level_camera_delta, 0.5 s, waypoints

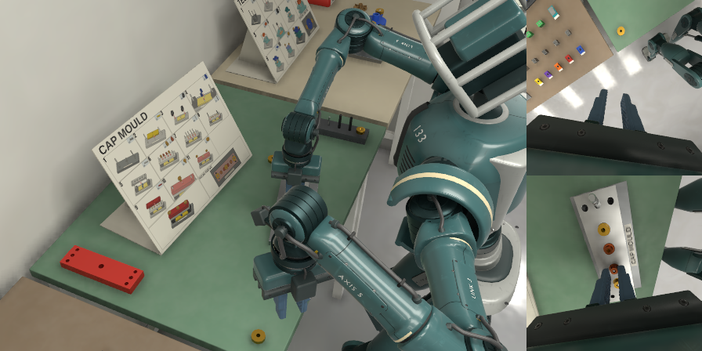R 83 959 970, 0 100 0, 99 0 -16, 14. L 49 745 510, 0 100 0, 94 0 35, 24. Base. Camera 1046, 0 68 74, 100 -1 0

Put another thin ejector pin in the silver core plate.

R515467564501500500508 L500500501500500501500 B499500500
